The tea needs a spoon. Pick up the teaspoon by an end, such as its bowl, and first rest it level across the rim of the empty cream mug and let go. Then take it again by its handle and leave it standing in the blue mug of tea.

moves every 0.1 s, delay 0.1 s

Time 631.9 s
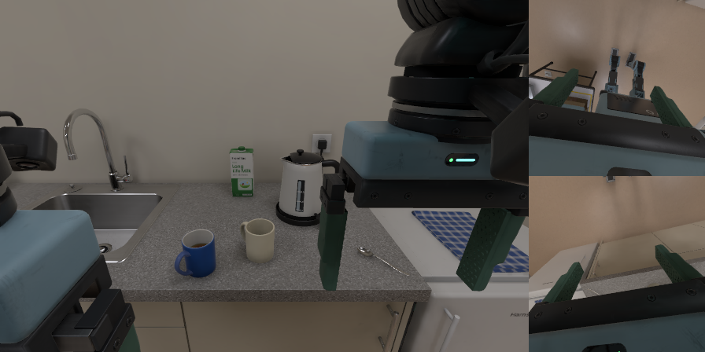C523 R527543290500600500400500500110e600506272 L465549270500600499600500500110e390515274

hold
R503503504
R507508511500501500500
R513514520498506500500
R518518527496511500500
R518520528495515501500
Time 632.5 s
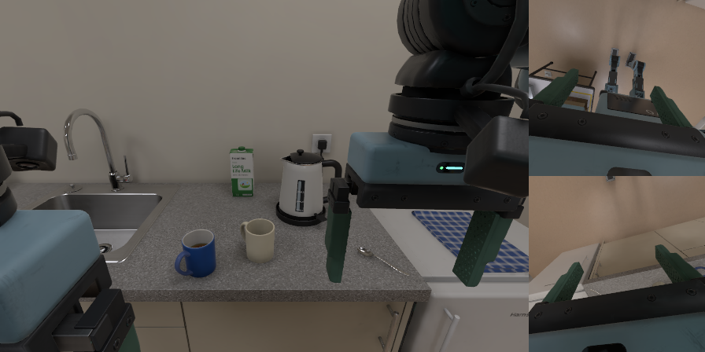C523 R531547296500600498400500506110e602509273 L465549270500600500600500500110e390515274

R516517524494517501500e508511502
R514515520494517501500
R512513519494517501500
R512513519494518502500
R512514519495518503500
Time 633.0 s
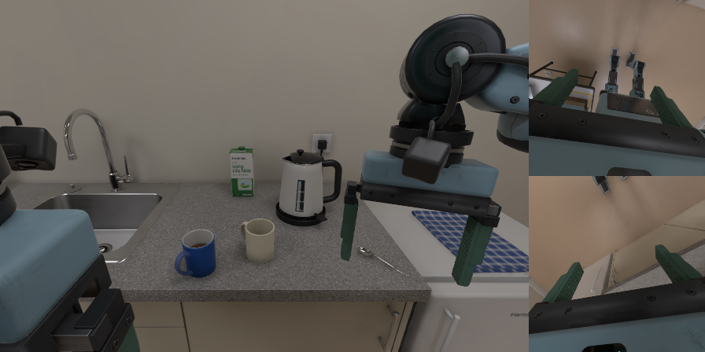C523 R539555308495599487407500536110e606516275 L465549270500600500600500500110e390515274

R512514519495517503500
R512513519495517503500
R512513519495517503500e506507499
R512513519495517504500
R512513519496518504500
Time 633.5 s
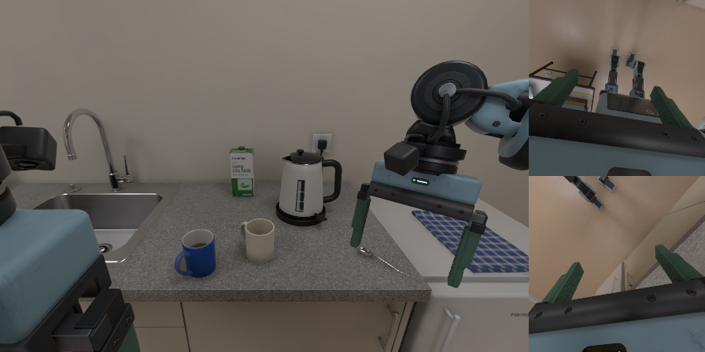C523 R546563318484597481423500564110e609521276 L465549270500600500600500500110e390515274

R513514519496518505500
R512513520496517505500
R512513520497517505500
R512513520497517505500
R512514519497517505500
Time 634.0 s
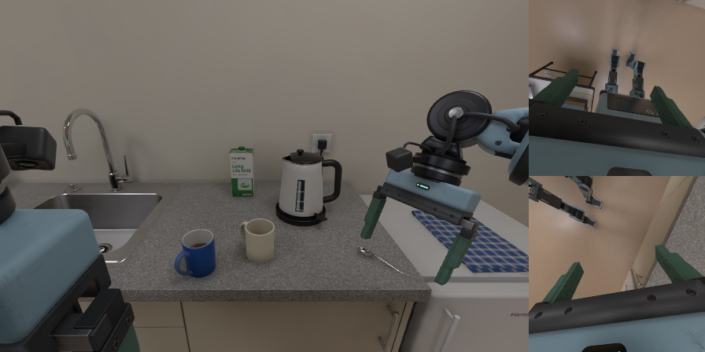C523 R553570328469593481448500585110e613528276 L465549270500600500600500500110e390515274

R512514519498518506500
R512513520498518506500
R512513520498517506500
R512513519499517506460e507508497
R512514519499518506460e508506494
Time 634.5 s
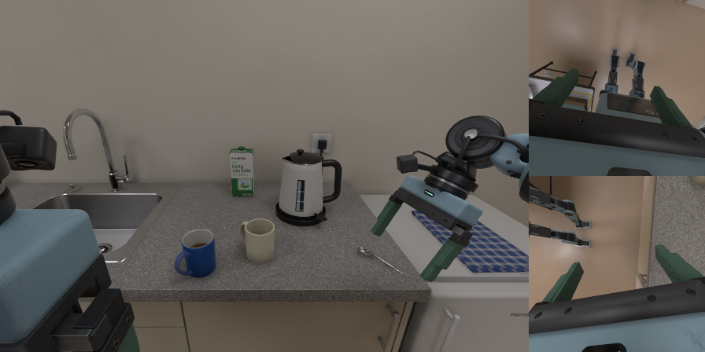C523 R559577339455588489478500598110e616534275 L465549270500600500600500500110e390515274

R512513520500518506460e507508496
R513514520500517506460
R513513520500517506473
R512512520501517506500
R512513519501518506500
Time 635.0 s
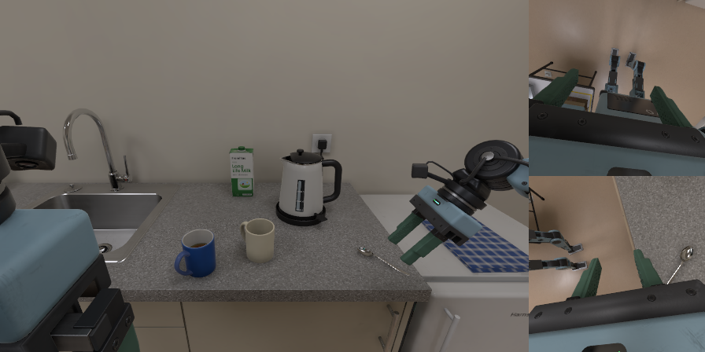C523 R566584349444583506510500599050e620539273 L465549270500600500600500500110e390515274

R512513520502518506500
R512513520502517506500
R513513520502517506500
R513513520502518506500
R513514521503518506500
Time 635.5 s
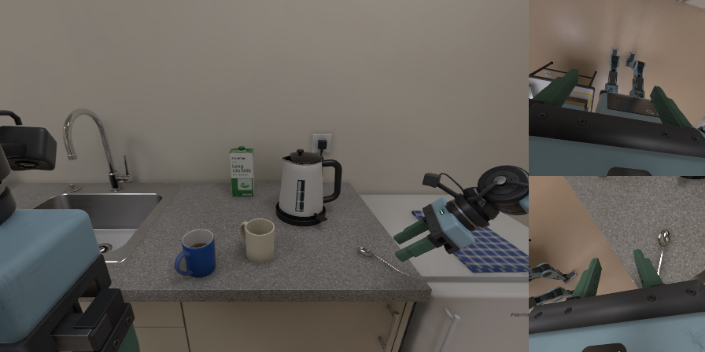C523 R572591360440576527542500591050e624545271 L465549270500600500600500500110e390515274

R513514521504518505500
R515516524504517505500
R518519528504516504500e496508506
R518519527503512503500
R514515522502507502500
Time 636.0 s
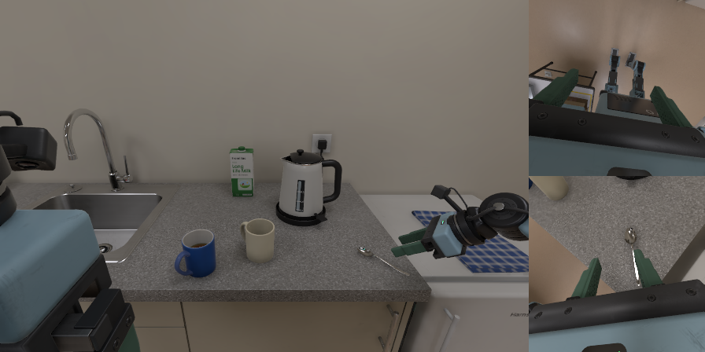C523 R581600373446568550567500574050e624550271 L465549270500600500600500500110e390515274

R509511513
R503504506
hold
hold
R499500500
R495502504
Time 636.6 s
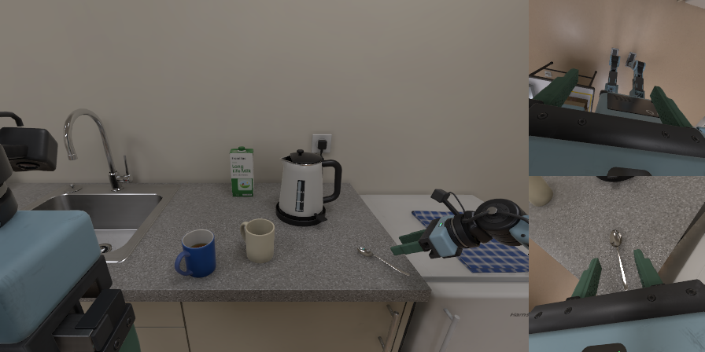C523 R584604378447567552570500571050e622553274 L465549270500600500600500500110e390515274

R490506509
R483511515
R478515519500499500500
R476519520
R478521519
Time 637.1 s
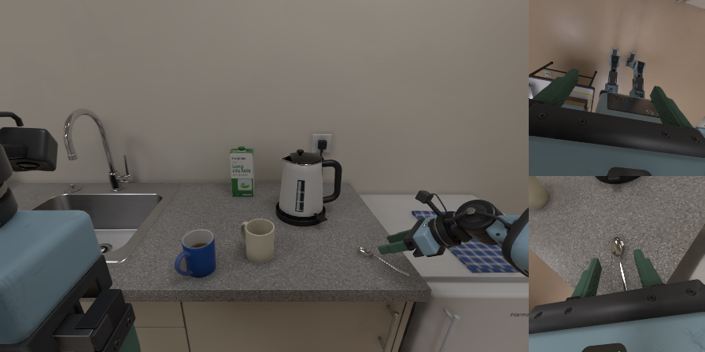C523 R577608384447567552570500572050e615556280 L465549270500600500600500500110e390515274

R484520514
R490517509
R495514505
R497511503
R498506502
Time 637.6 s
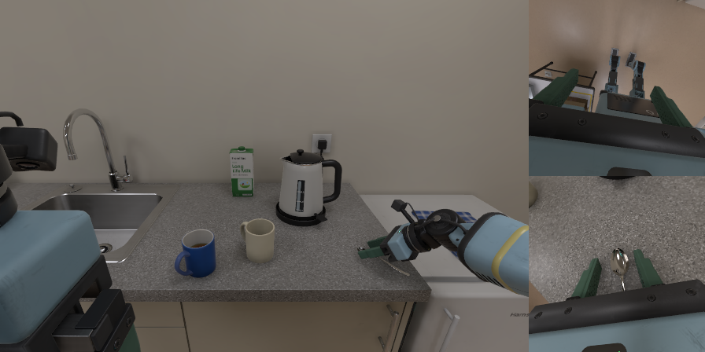C523 R570618390447567552569500572050e604563287 L465549270500600500600500500110e390515274

hold
hold
R501500500500500500460
R501500500500500500460
R500500500500500500460
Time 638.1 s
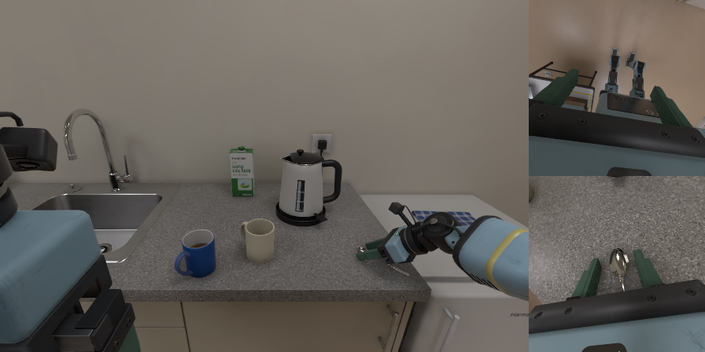C523 R569619391447567552569500572044e603564288 L465549270500600500600500500110e390515274

R500500500500500500470
R500500500
hold
hold
R500491500
R499481500
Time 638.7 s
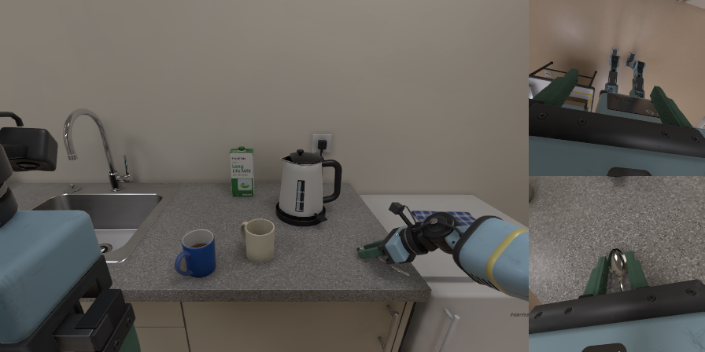C523 R569619391447567552569500572027e603564288 L465549270500600499600500500110e390515274

R496470501500501500500
R490464501500502500500
R480460502500504500500
R471462503500507500500
R461470505500508500500e487466506
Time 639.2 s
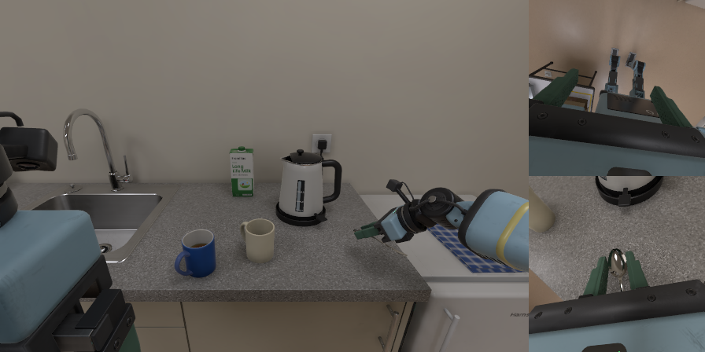C523 R563602392449567554573500569027e605554287 L465549270500600499600500500110e390515274

R455478506500508500500e479470509
R451486507500508500500e472475511
R449491507500508501500e465476512
R449493506501509501500e461476511
R450491506501509500500
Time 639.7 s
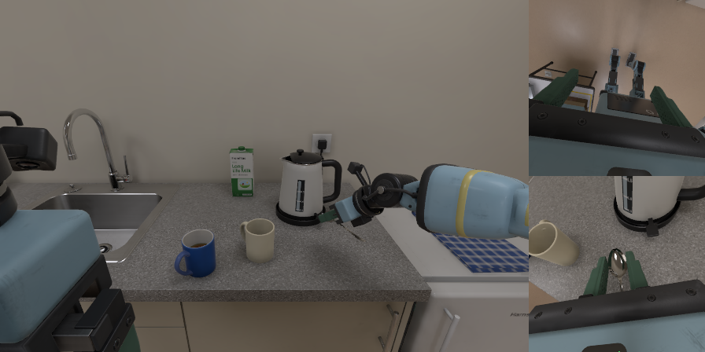C523 R538592395457566562582500557027e593539292 L465549270500600500600500500110e390515274

R449493506500508500500e455487509
R449492507500508500500e455493507
R450493507500509501500e457501506
R451493506500509501500e456507506
R452490507501508501500e453508503
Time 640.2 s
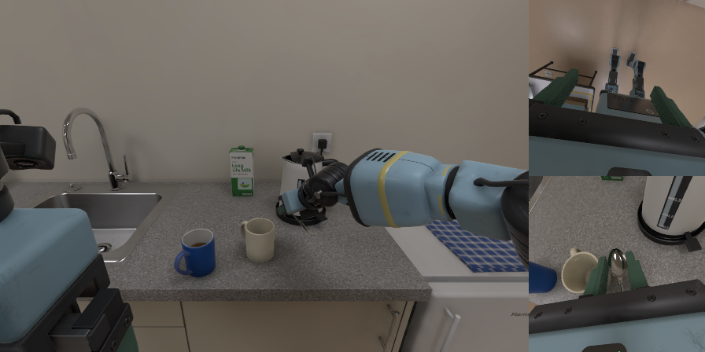C523 R511588398467566568590500544027e570533296 L465548270500600499600500500110e390515274

R454495505500506500500e452512500
R463497504500504500500
R475497503
R488497502
hold
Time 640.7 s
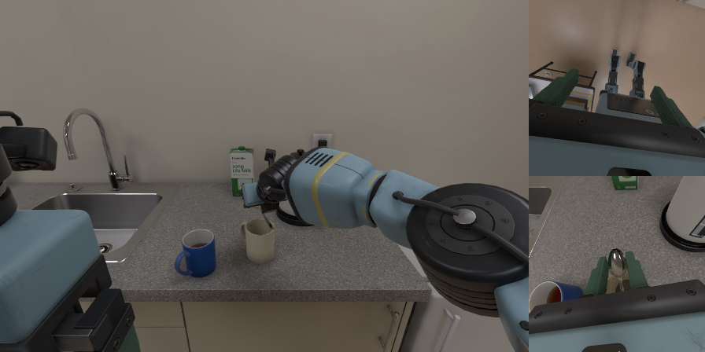C523 R492585401472565571593500536027e548539297 L465549270500600499600500500110e390515274

hold
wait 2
R500499500
R501499500
hold
hold
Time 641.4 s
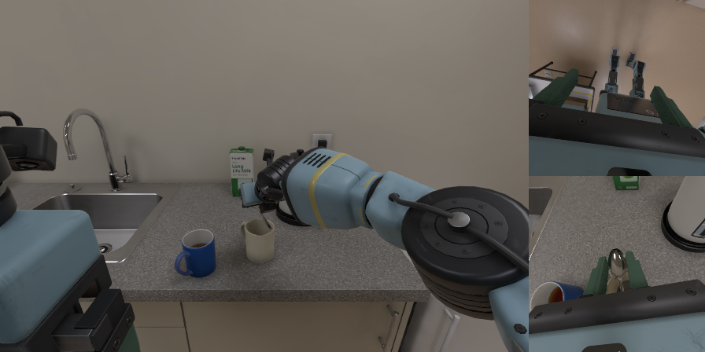C523 R492585401472565571593500537027e547540297 L465549270500600500600500500110e390515274

hold
R500507501
R500514501
R499520501
R499520500
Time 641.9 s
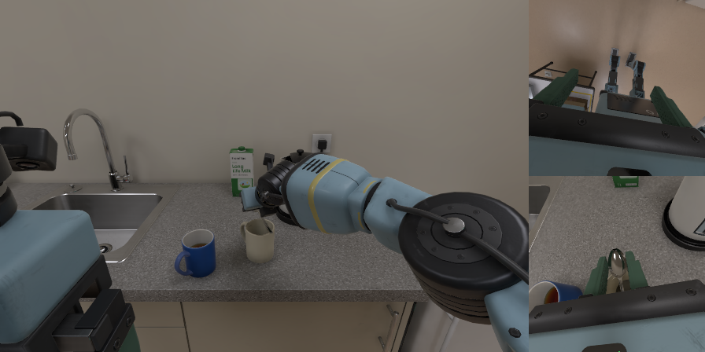C523 R492589401472565571593500537027e547542297 L465549270500600500600500500110e390515274

R500516500
R500511500
hold
R500502500500500500517
hold
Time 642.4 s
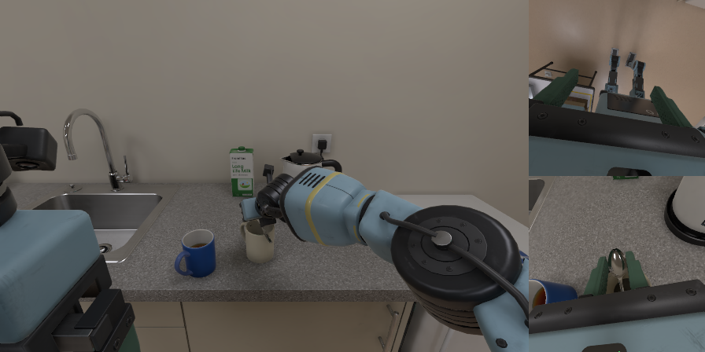C523 R492595401472565571593500537027e546546298 L465549270500600500600500500110e390515274

hold
hold
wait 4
R499500500
hold
hold
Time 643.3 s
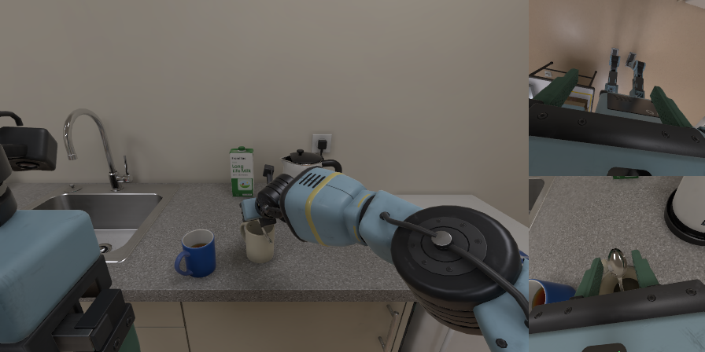C523 R492595401472565571593500537044e546546297 L465549270500600500600500500110e390515274

hold
R500493500 L503503509
R501483500 L507508519502500500500
R505473500 L511513532505498500500
R509467500 L515516542509497500500
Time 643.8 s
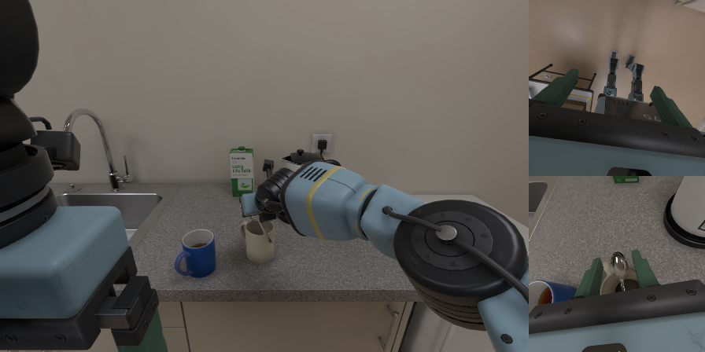C523 R492591401472565571593500537044e546544297 L467551275500600502600500500110e391516276

R515461500 L517518546514496500500
R520459499 L517518546517495500500
R526458500 L516517546518495501500e515500509
R529460500 L516517546519495501460e517498508
R532462500 L516517546519494501460
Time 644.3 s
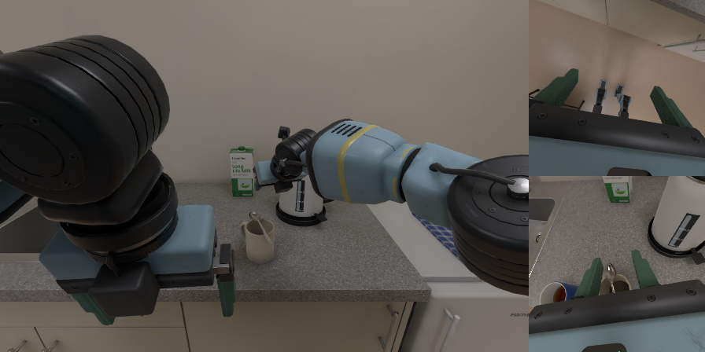C523 R502570401472565571593500536044e555532296 L475561300497596527600501508110e399519282

R533464500 L516517546519494502460
R532466500 L516517546518495502460
R529468500 L516517546518495502467
R523475500 L516517546518494503500
R516482500 L516517546519494504500e531506512
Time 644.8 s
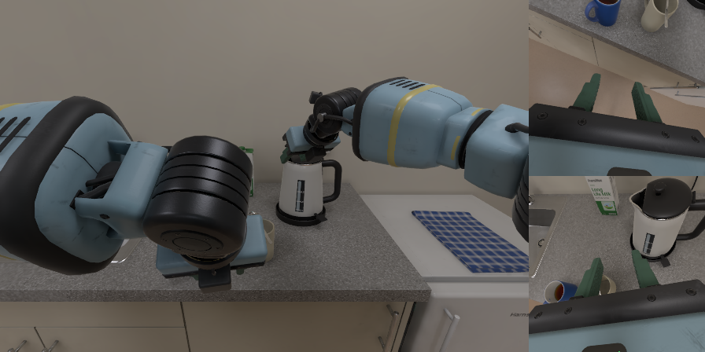C523 R518551401472565571593500536044e566524293 L483570324489582556598500519044e410521288

R509492500 L516517546519495504500e531508511
L516517546518495504500e532509510
L516518546518495504500e535513510
R499498501501500500500 L516516547518495504500e539516510
Re500500500 L516517546517495505500e540521508
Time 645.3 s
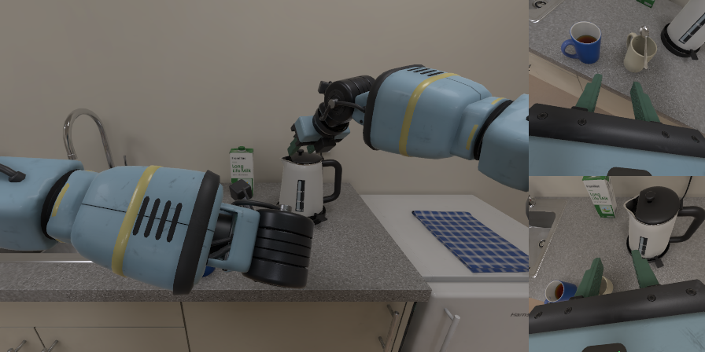C523 R522548401472565571593500536044e569522292 L492579348477558578596500529044e428526294

L516516546517495505500e541524506
L516517545515496505500e540528504
R500503500 L515518543511497504500e539529502
L512513536507498502500e530522499
L509509525
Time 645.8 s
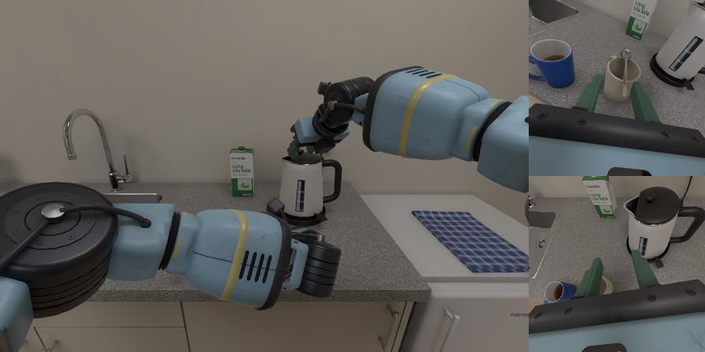C523 R522548401472565571593500536044e569522293 L500588371466535587593501536044e449539297

L504504513501500500500
L501502504
hold
hold
L501504502501499500488
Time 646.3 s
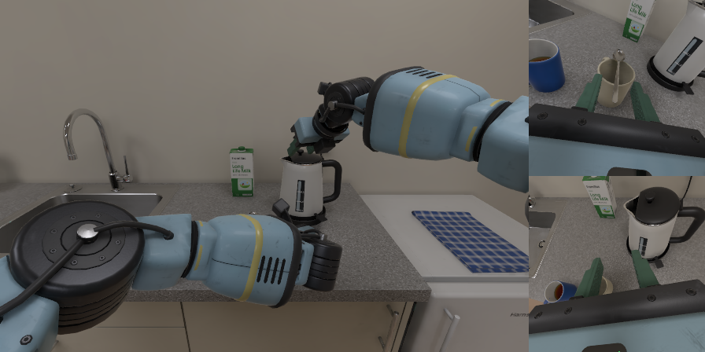C523 R522548401472565571593500536044e569522293 L502591376465534588593500537044e455544297

L501509505501498500500
L500514506500497500500
L499516507
L499515506500499500500
L499511504
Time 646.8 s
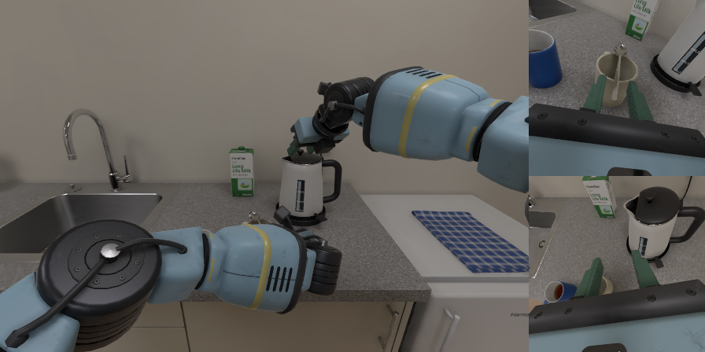C523 R522548401472565571593500536044e569522293 L502597379462533586592500540032e458549296

L499505502
hold
hold
L500500500500500500468
hold
hold
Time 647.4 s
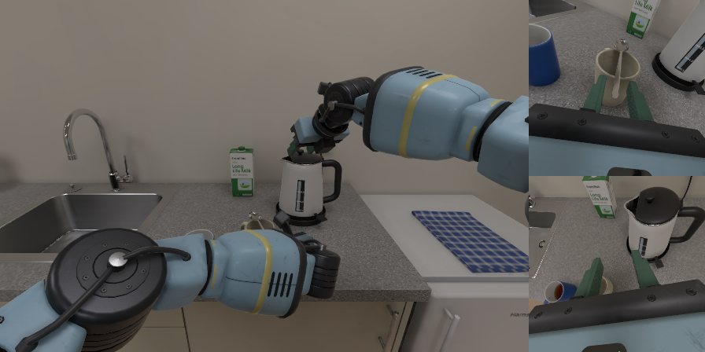C523 R522548401472565571593500536044e569522293 L501599379462533586592500540029e459552296

hold
hold
hold
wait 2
L499490500
L497481499498500499500
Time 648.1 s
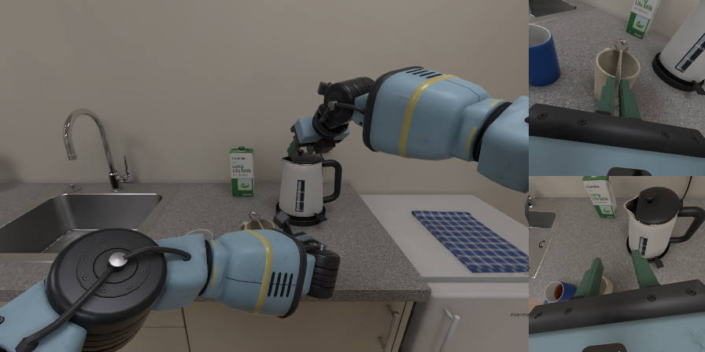C523 R522548401472565571593500536044e569522293 L501599379462533586592500540008e459552296

L490475497492499496500e483474502
L484475495487500494500
L480476494484500493500
L479480493483500492500
L478481493483500492500
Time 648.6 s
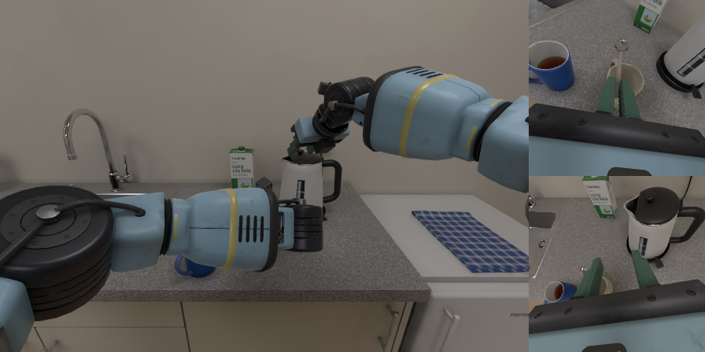C523 R522548401472565571593500536044e569522293 L494586377466553578591500540008e449540297

L478482493483500493500
L479483493483500493500
L478484493483500492500
L478484494483500492500
L478485494483500492500
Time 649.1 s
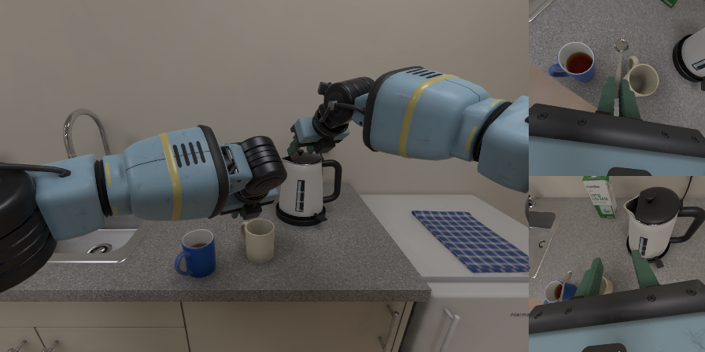C523 R522548401472565571593500537044e569522293 L482577373475579556592500540008e434533297

L479485493483500493500e489493497
L478486493483500493500e493493498
L478486493483500492500
L478487494483500492500
L478490494483500493500
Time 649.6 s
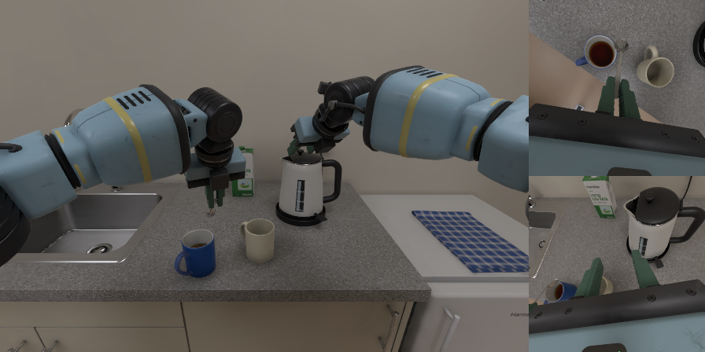C523 R522548401472565571593500536044e569522293 L470569370488595528591499540008e428530296

L480491494484500494500
L485493495488500495500
L490496496492500497500
L494498498495500498500
hold
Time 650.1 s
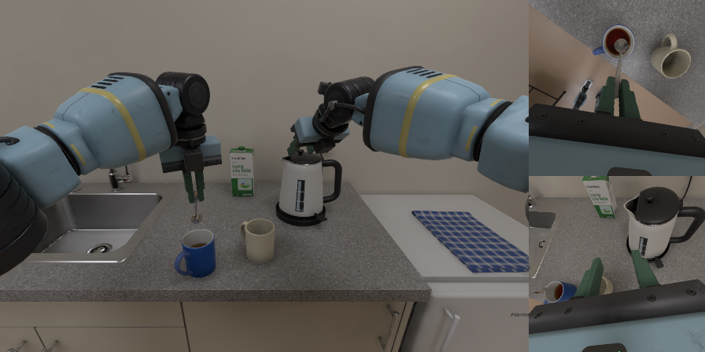C523 R522548401472565571593500536044e569522293 L462566367498600505592500540008e432530296

hold
L501500500501500501500
hold
hold
L500505500
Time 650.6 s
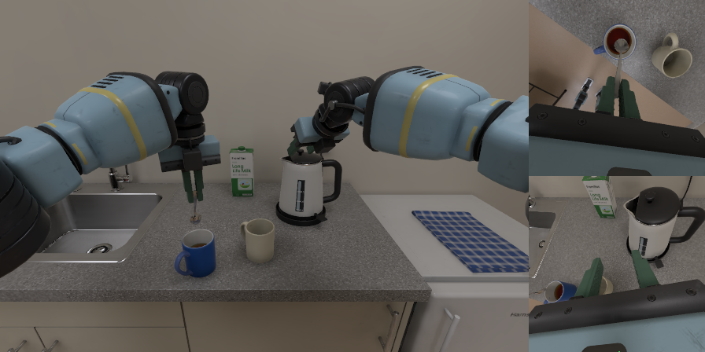C523 R522548401472565571593500536044e569522293 L462566367498600505592500540008e432530296

L500512499
L500521499
L499527500
L499532502
L498533503e492514503
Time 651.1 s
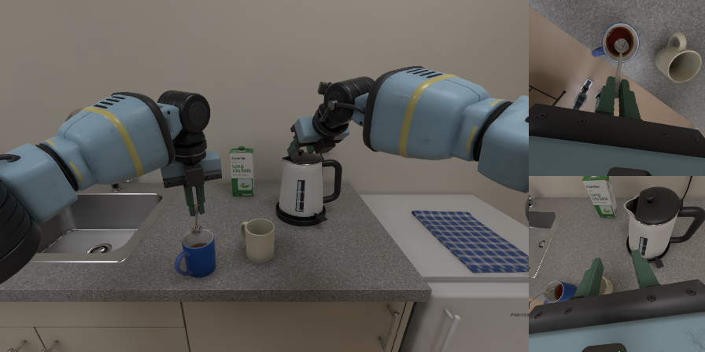C523 R522548401472565571593500536044e569522293 L462575367498600505592500540008e428535297

L499533504e495514502
L499531504e497514502
L499525503
L498520502
L499514502
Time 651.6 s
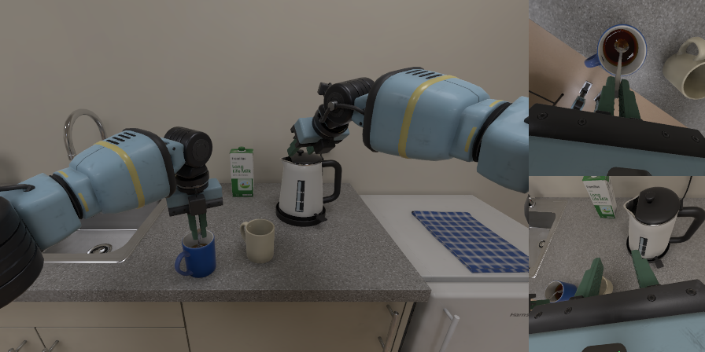C523 R522548401472565571593500536044e569522293 L461591369498600505592500540008e425543298

L500510501
hold
L500502500500500500532
hold
hold
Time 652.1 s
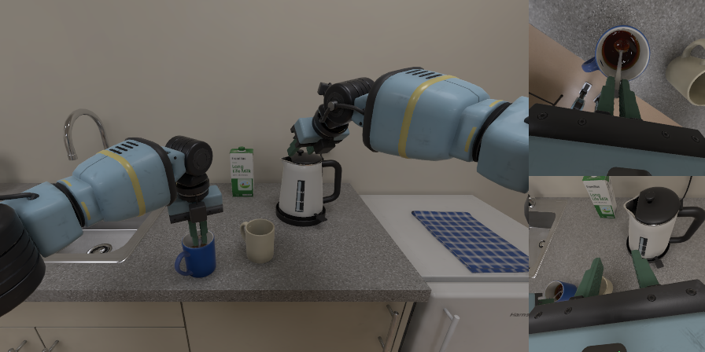C523 R522548401472565571593500536044e569522293 L461595369498600505592500540016e425545298

hold
hold
hold
hold
hold
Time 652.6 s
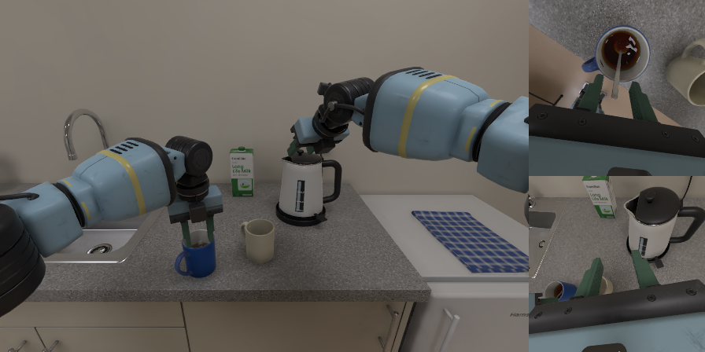C523 R522548401472565571593500536044e569522293 L461595369498600505592500540040e425545298

L500492499
L500483498
L500472494
L499465489
L498460483
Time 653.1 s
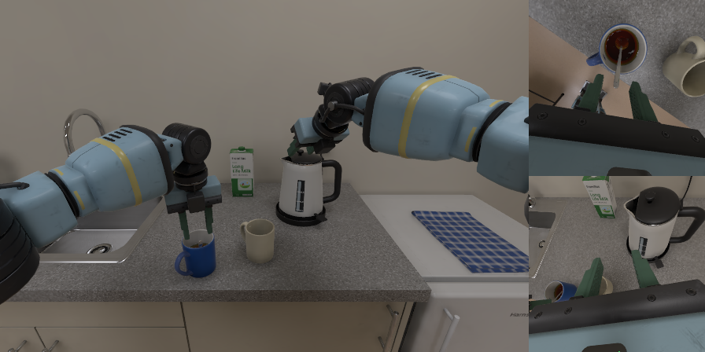C523 R522548401472565571593500536044e569522293 L461586367498600505592500540040e424542298

L497460478e482477492
L496463475
L496468475
L497476480
L498483487
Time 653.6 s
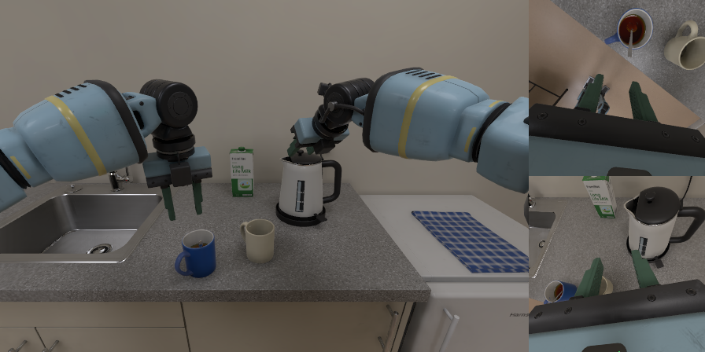C523 R522549401472565571593500537044e569523293 L459567356498600506592500540040e415532294

L499491494
hold
hold
L500501500
hold
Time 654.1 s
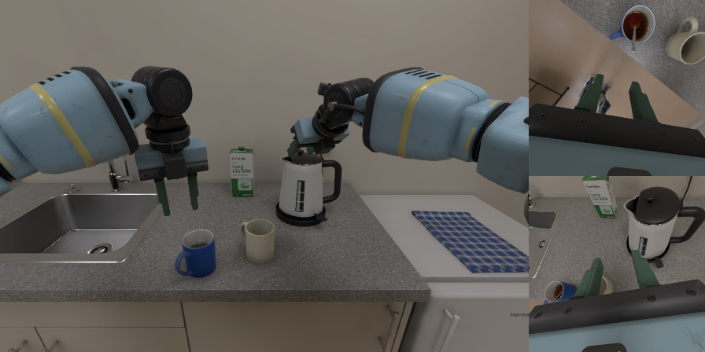C523 R522549401472565571593500536044e569523293 L459564354498600505591500540040e413530293

hold
hold
hold
hold
hold
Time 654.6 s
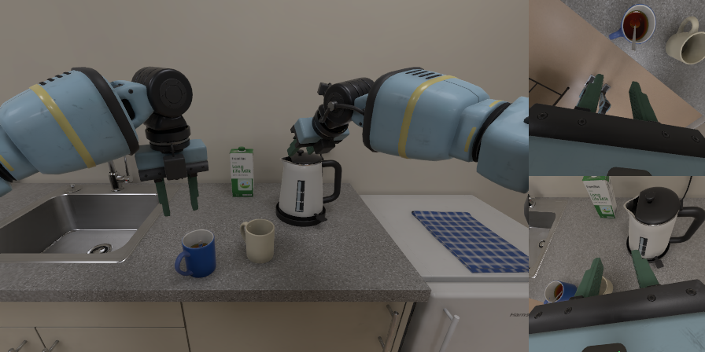C523 R522548401472565571593500536044e569523293 L459564354498600505591500540040e413530293

hold
hold
hold
hold
hold
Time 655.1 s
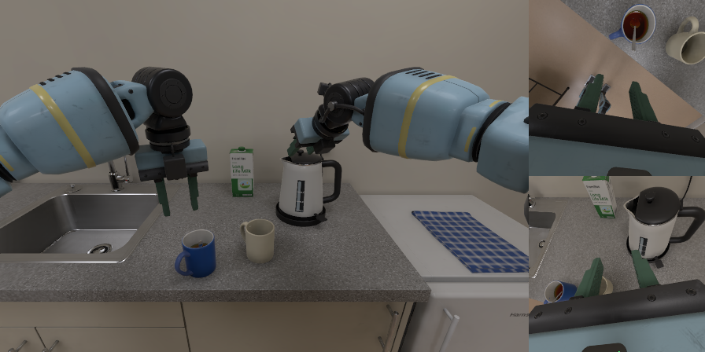C523 R522548401472565571593500536044e569523293 L459564354498600505591500540040e413530293

hold
hold
